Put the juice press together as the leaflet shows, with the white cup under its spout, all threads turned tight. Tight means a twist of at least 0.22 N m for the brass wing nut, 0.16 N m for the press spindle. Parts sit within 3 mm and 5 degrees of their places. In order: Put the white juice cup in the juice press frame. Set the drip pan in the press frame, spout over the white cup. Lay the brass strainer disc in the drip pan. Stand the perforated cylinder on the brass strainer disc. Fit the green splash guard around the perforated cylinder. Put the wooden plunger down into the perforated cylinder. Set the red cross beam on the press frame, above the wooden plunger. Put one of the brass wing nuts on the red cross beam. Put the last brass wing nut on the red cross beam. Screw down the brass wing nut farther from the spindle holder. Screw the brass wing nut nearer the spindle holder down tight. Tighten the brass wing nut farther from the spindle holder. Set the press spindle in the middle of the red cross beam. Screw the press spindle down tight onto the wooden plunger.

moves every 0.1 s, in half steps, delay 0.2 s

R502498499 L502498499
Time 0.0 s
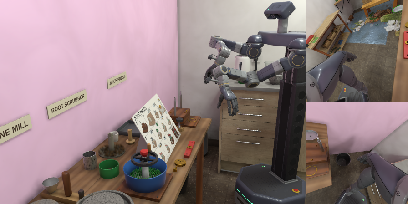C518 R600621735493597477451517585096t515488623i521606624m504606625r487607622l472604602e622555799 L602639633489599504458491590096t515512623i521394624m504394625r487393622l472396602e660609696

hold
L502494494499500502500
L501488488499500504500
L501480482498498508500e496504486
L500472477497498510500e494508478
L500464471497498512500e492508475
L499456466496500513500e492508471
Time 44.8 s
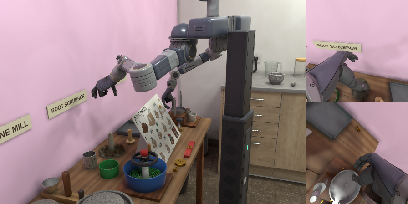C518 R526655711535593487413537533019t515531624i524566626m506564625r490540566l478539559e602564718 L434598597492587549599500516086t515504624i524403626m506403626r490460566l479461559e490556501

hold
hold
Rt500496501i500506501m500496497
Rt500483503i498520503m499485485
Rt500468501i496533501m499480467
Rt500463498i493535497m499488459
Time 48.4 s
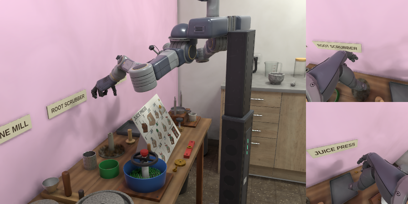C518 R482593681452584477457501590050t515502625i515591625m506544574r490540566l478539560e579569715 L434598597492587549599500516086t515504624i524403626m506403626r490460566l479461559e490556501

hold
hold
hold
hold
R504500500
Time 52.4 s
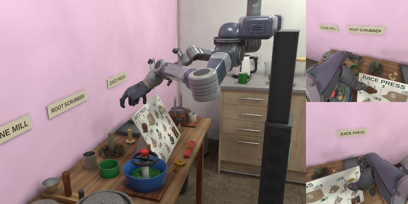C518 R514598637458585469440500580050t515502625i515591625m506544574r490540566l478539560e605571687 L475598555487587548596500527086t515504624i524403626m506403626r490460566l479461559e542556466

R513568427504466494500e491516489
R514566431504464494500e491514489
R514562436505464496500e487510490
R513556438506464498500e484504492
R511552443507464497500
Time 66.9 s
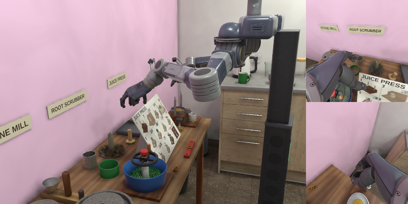C518 R530620728446584505509500600018t515523624i515570625m506543574r490540566l478539560e634574689 L475598555486587548596500527086t515504624i524403626m506403626r490460566l479461559e542556466

B516500493
B528500488
B538499485
B545499482
B549499480
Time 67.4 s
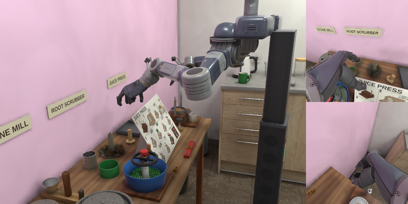C518 R527619735446584507512500599018t515523624i515570625m506543574r490540566l478539560e628574694 L467598564488586549597500524086t515504624i524403626m506403626r490460566l479461559e529556474

B550499479
B547499480
B541499483
B532499486
B521499491
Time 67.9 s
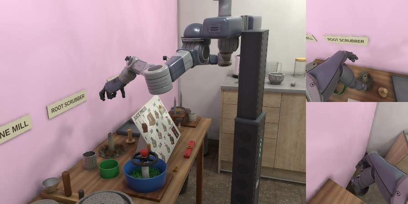C518 R516620756447584510520500598018t515523624i515570625m506543574r490540566l478539560e616574706 L443598590492587549599500517086t515504624i524403626m506403626r490460566l479461559e501556493

B510500496
hold
hold
hold
hold
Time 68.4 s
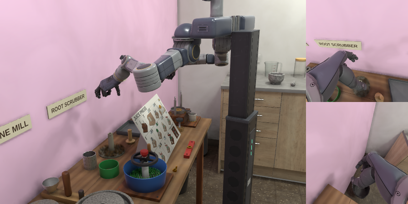C518 R515619759447584512521500598018t515523624i515570625m506543574r490540566l478539560e614574709 L440598595492587549599500515086t515504624i524403626m506403626r490460566l479461559e495556498

hold
L491498492500506500500
R503498498 L486498476497514499500
L477524456496520500500
L470556443497524499500e531488478
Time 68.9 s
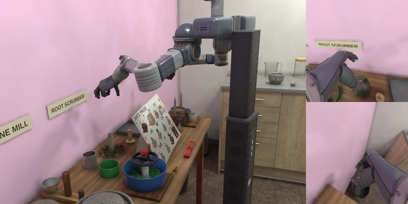C518 R514620760447584511521500598018t515523624i515570625m506543574r490540566l478539560e613574709 L437598593495587549599500510086t515504624i524403626m506403626r490460566l479461559e496554497

L464576440497524499500e521484484
L459580440497524502500e505476493
L461576444497524502500e490478503
L465568446497522502500e486492508
L468566447497520502500e493528508
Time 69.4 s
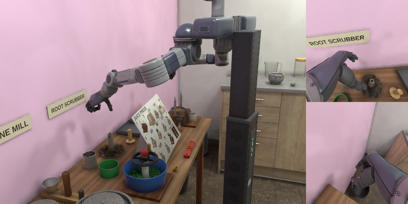C518 R515620759447584511521500598018t515523624i515570625m506543574r490540566l478539560e613574709 L428617578506589546599499488086t515504624i524403626m506403626r490460566l479461559e500549493

L469570449497520502500
L469574449497520502500
L470582451497520502500
L471586452497518502500
L474584459497516502500e485566546
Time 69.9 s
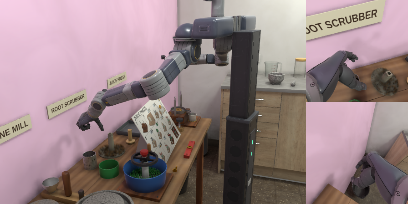C518 R515620759447584512521500598018t515523624i515570625m506543574r490540566l478539560e613574709 L419638564513590542595500470086t515504624i524403626m506403626r490460566l479461559e501568498

L478574466497512502500
L485554474497508502500
L492534482
L497514490
hold
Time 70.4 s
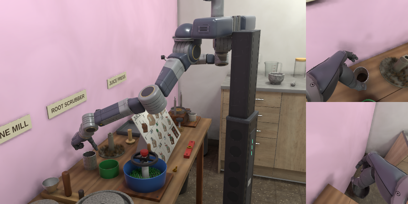C518 R515620760447584511521500598018t515523624i515570625m506543574r490540566l478539560e613574709 L413655556517591539592500461086t515504624i524403626m506403626r490460566l479461559e498581508

hold
hold
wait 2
L504498500
hold
hold
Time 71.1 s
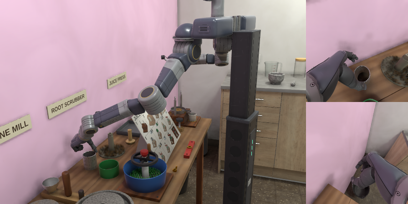C518 R515620759447584511521500598018t515523624i515570625m506543574r490540566l478539560e613574709 L413656555517591539592500461086t515504624i524403626m506403626r490460566l479461559e498581508

hold
L504514502
L506530503
L506536503
L505536504
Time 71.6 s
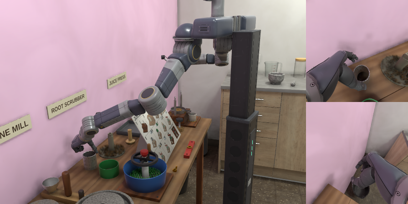C518 R515620759447584511521500598018t515523624i515570625m506543574r490540566l478539560e613574709 L414659556517591539592500461086t515504624i524403626m506403626r490460566l479461559e498583510

L505530504
L505522504
L503510501
hold
hold
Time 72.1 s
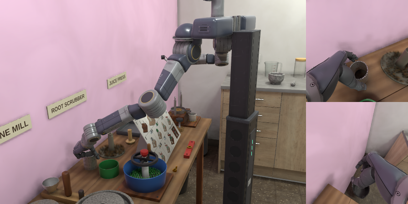C518 R515620760447584511521500598018t515523624i515570625m506543574r490540566l478539560e613574709 L414666557517591539592500461086t515504624i524403626m506403626r490460566l479461559e498587514

Lt500496500i500503500m500504500
Lt500488500i500511500m500512500
Lt500488500i500511500
Lt500489500i500511500m500512500
Lt500496500i500504500m500505500
Lt500502500i500504500m500500499
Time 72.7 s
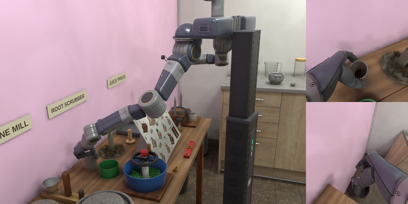C518 R515620759447584511521500598018t515523624i515570625m506543574r490540566l478539560e613574709 L414666557517591539592500461063t515492624i524414626m506415626r490460566l479461559e498587514

Lt500496500i500501500m500502499
Lt501488500i499504500m500505499r500500497l500499498
Lt501481499i499506500m500508499l501500497
Li499507499m500508499
Lt501482498i499509499m500510499r500500497l501500498
Ll500500498
Lr500500497l500500498
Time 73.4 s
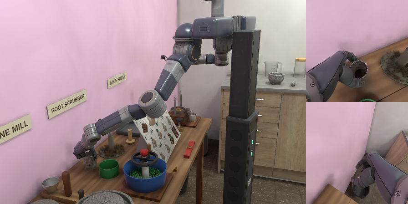C518 R515620759447584511521500598018t515523624i515570625m506543574r490540566l478539560e613574709 L414666557517591539592500461059t515490625i524416625m506416625r491460562l479461556e498587514

Lr500500497l500500498
hold
L502494499r499500497l500499498
L504474500500502500500e498482485
L511450503e506470467
L519424505500502500500t500483498r500499499l500499499e516460452
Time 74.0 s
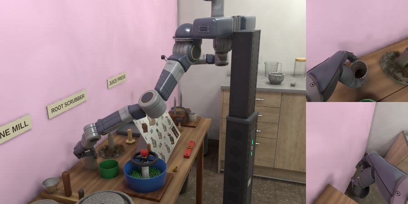C518 R515620760447584511521500598018t515523624i515570625m506543574r490540566l478539560e613574709 L415664557517591538592500460059t515491624i524416625m506417625r490460558l479460553e498586512

L531408510502504499500e522452446
L538402522502504499500e520444450
L542408541500506500500i500508500r500499499l500499499e511442459
L545424562500508500500e499448473
L546442580502508499500e485452486
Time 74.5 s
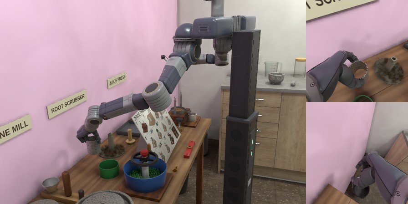C518 R515620759447584512521500598018t515523624i515570625m506543574r490540566l478539560e613574709 L422642562518591538590500457059t514491624i524416625m506417625r490459557l478459552e503572499

L543458591502506499500r500499499
L541470596500508500500
L541474601502508499500e450462522
L541476601502506499500
L540478599500506500500
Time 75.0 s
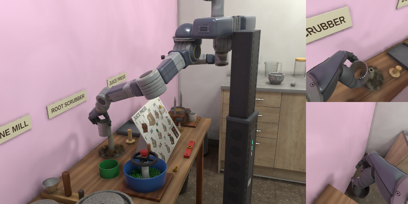C518 R515620760447584511521500598018t515523624i515570625m506543574r490540566l478539560e613574709 L434631587521591536587500451059t514491624i524416626m506417625r490458556l478458551e495560499

L540478599500508500500
L541478601502508499500
L543478600502506499500e453506555
L543478600503506501500e457512557
L544480597501506502500
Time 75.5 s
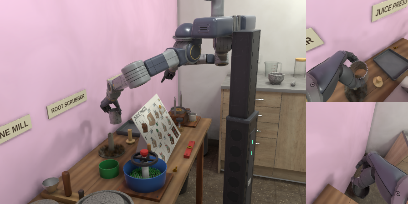C518 R515620760447584511521500598018t515523624i515570625m506543574r490540566l478539560e613574709 L445626614524591535583499445059t514491624i524416626m506417625r490458556l478458551e481555511

L548482597500506500500
L549484594500506500500e466528574
L551486593500506500500t502482498r499499500e468522578
L554490594500506500500e472522585
R502498499 L557492592502508499500e478520586
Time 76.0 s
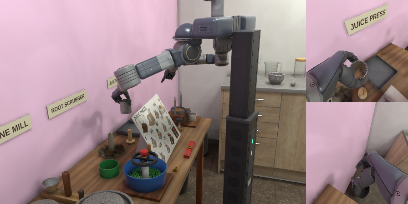C518 R515620760447584511521500598018t515523624i515570625m506543574r490540566l478539560e614574709 L457621641526591533580500440059t514491624i524416626m506417625r490458556l478458551e471562530

L560492590503508501500e483518588
L561494587501506502500e488516592
L565496585500506500500e495514595
L568500583500508500500e501514594
L572502581501508502500e508514595
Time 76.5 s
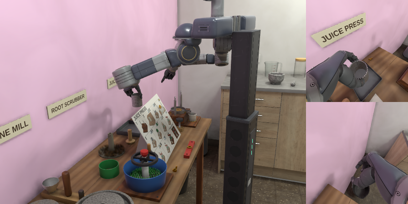C518 R515620760447584511521500598018t515523624i515570625m506543574r490540566l478539560e614574709 L473620666528591532576499435059t515490624i524416626m506416625r489457556l478458551e467567554

L572506578503506501500e514512593
L575508575502506499500e520508592
L577508574500508500500e527508591
L578508573500508500500e533508590
L577510571501506502500e538504587
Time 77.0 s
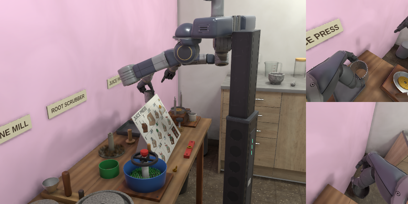C518 R515620760447584511521500598018t515523624i515570625m506543574r490540566l478539560e614574709 L494623688530591529571499429059t515490624i524416626m506416625r489457556l478458551e472569579

L578512568503506501500e543502584
L585516560502506499500e548506576
L590524548500506500500e553512569
L595532529501506502500e553520553
L596538510503506501500e550524538
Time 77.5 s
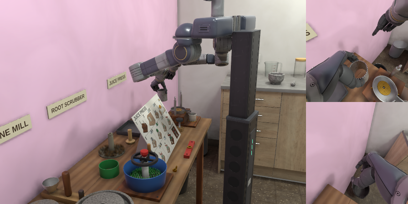C518 R515620760447584511521500598018t515523624i515570625m506543574r490540566l478539560e614574709 L516628706532591527566499425059t515490624i524416626m506416625r489457556l478458551e484571601

L588540493e543524526
L575538487502502499500
L550536487
L525532491
L509518495
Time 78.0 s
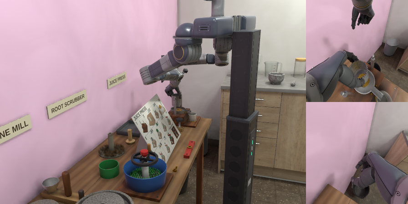C518 R515620760447584511521500598018t515523624i515570625m506543574r490540566l478539560e613574709 L538639706533591527564500423059t515490624i524416626m506416625r489457556l478458551e495578607

hold
hold
hold
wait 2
L499496494
hold
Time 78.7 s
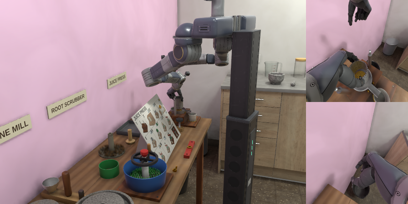C518 R515620760447584511521500598018t515523624i515570625m506543574r490540566l478539560e613574709 L539641706533591527564500423059t515490624i524416626m506416625r489457556l478458551e496579607

hold
hold
L501498497498502501500
L500502496
L499506494498500504500
L499508494
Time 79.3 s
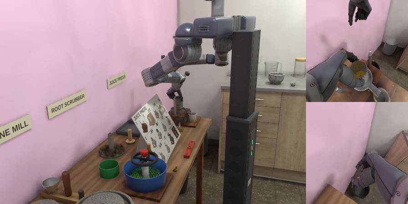C518 R515620760447584511521500598018t515523624i515570625m506543574r490540566l478539560e613574709 L538641706532591526563500423059t515490624i524416626m506416625r489457556l478458551e496579607

L499508494498500504500
L500508496
L500508496
L501506497
L501506497
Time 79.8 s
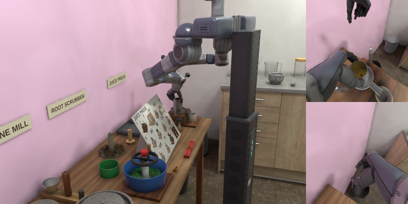C518 R515620760447584511521500598018t515523624i515570625m506543574r490540566l478539560e613574709 L538644705530592524563500423059t515490624i524416626m506416625r489457556l478458551e497580607

L501508497
L501508497e502498503
L501508497e503498505
L501506497e504500502
hold
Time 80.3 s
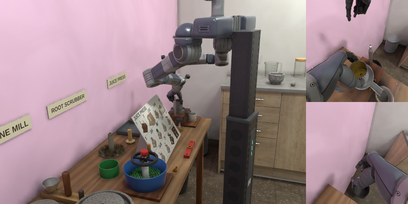C518 R515620760447584511521500598018t515523624i515570625m506543574r490540566l478539560e613574709 L538647705530592524563500423059t515490624i524416626m506416625r489457556l478458551e498580608

hold
hold
L501500497t501490500i499505500m500506499
Lt500499500i500501500m500501500
Lt500501500i500499500m500499500
Lt500502500i500497500m500497500
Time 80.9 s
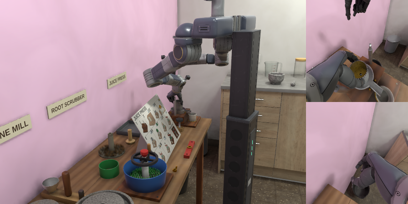C518 R515620760447584511521500598018t515523624i515570625m506543574r490540566l478539560e613574709 L538648705530592525563500423061t515492624i524416626m506416625r489457556l478458551e498580608

Lt500503500i500496500m500496500
Lt500507500i500493500m500493500r500501502l500501501
Lt500506500m500494500r501503503l501502503
Lt500504500r501503505l501503504
Lt500501500r500501506l501501505
Lr500500505
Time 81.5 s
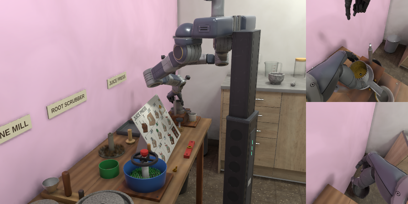C518 R515620760447584511521500598018t515523624i515570625m506543574r490540566l478539560e613574709 L538648705530592524563500423076t515499624i524408626m506408625r490460559l478460554e498580608

L500488496r500500502l501501503
L497470495r500500502l500500502
L496460493r500500502l500500502
L496460493
L497470495e488484502
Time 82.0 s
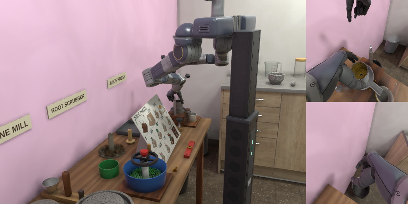C518 R515620760447584511521500598018t515523624i515570625m506543574r490540566l478539560e613574709 L538643705530592525563500423076t515499624i524408626m506408625r490460565l479461558e496579607

Lr500500501
L501496497
hold
hold
L496478484t500507500i499492500m500492500
L488458470t500513499i499489500m500486500
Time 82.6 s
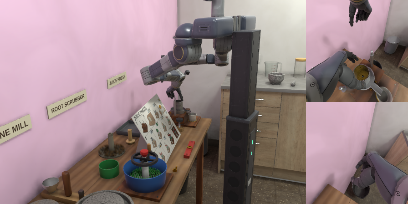C518 R515620760447584511521500598018t515523624i515570625m506543574r490540566l478539560e613574709 L537639705530592524563500423076t515499624i524408626m506408625r490460566l478461559e494577607

L477438460m500487500
L471428450498500501500i500494499e452470468
L465426439e448466461
L459430432i500498499e445468448
L452440424497502502500e444472435
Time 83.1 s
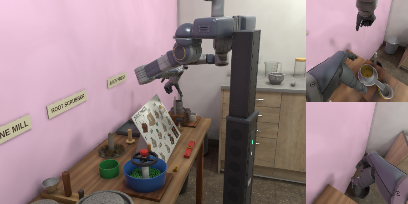C518 R515620760447584511521500598018t515523624i515570625m506543574r490540566l478539560e613574709 L532625695530592524564500423096t515512623i523396625m506394626r490460566l478461559e483572599

L445450421e449476428
L442462418498502504500e455480417
L438472416e459478408
L437476414497500502500
L437478414497500502500
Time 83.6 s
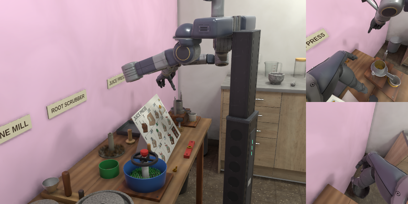C518 R515620760447584511521500598018t515523624i515570625m506543574r490540566l478539560e613574709 L517611675528593523563500422096t515512623i523399626m506394625r490460566l478461559e470566577

L436480417e481474394
L436480417497502502500e488468390
L437480414498502504500e499464390
L437482414e511466386
L435488415498500501500e521466387
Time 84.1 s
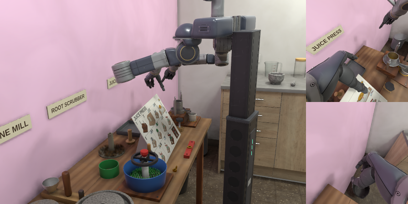C518 R515620760447584511521500598018t515523624i515570625m506543574r490540566l478539560e614574709 L500606652526594521562500422096t515512623i523399626m506394625r490460566l478461559e466559547

L434490416497502502500e529464394
L434494416e538460400
L435498418498500504500e543464406
L435504418498500504500e548472419
L435510418e551474427
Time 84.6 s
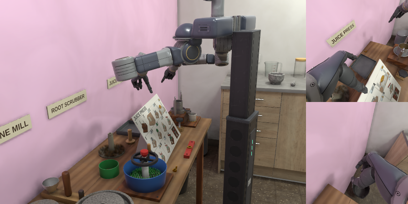C518 R515620760447584511521500598018t515523624i515570625m506543574r490540566l478539560e613574709 L481603629524595519562500421096t515512623i523399626m506394625r490460566l478461559e475549518

L433516419498502501500
L434520420498502504500
L435526422
L436536424498500504500e538520469
L437542426498502504500e530528480
